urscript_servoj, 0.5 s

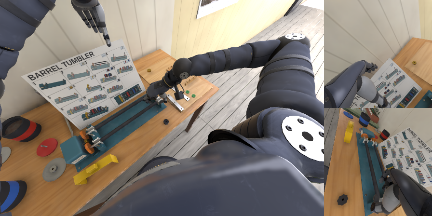R joints 93 62 -106 130 80 -42 3, 401 -134 932, 0 0 -100, 41 91 0, 23, tips 16 22 106, 16 75 110, 6 44 74, -10 41 66, -21 39 59. L joints 98 7 -66 76 56 -100 60, 610 -28 1179, 0 0 -100, -100 0 0, 96, tips 15 12 123, 21 -106 124, 4 -106 125, -13 -107 122, -28 -104 102. Torso joints 688. Base. Camera 112 -30 1384, 47 -22 -85, -43 -90 0
servoj([1.6165, 1.0877, -1.8481, 2.2669, 1.3964, -0.7350, 0.0577]) # right
rq_move(195) # right
set_thumb([0.016, 0.022, 0.106]) # right
set_index([0.016, 0.075, 0.110]) # right
set_middle([0.006, 0.044, 0.074]) # right
set_ring([-0.010, 0.041, 0.066]) # right
set_little([-0.021, 0.039, 0.059]) # right
servoj([1.7038, 0.1166, -1.1568, 1.3218, 0.9847, -1.7406, 1.0459]) # left
rq_move(0) # left
set_thumb([0.015, 0.012, 0.123]) # left
set_index([0.021, -0.106, 0.124]) # left
set_middle([0.004, -0.106, 0.125]) # left
set_ring([-0.013, -0.107, 0.122]) # left
set_little([-0.028, -0.104, 0.102]) # left
set_torso([0.688])
set_base([0.000, 0.000, 0.0000])

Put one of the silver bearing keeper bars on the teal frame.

servoj([1.5166, 1.2115, -1.7911, 1.9559, 2.0521, -0.9867, -1.1586]) # right
rq_move(203) # right
set_thumb([0.017, 0.023, 0.107]) # right
set_index([0.017, 0.071, 0.107]) # right
set_ring([-0.010, 0.041, 0.065]) # right
set_little([-0.022, 0.039, 0.060]) # right
servoj([1.6990, 0.1189, -1.1586, 1.3255, 0.9824, -1.7385, 1.0477]) # left
set_torso([0.690])
set_base([0.000, 0.000, -0.0005])
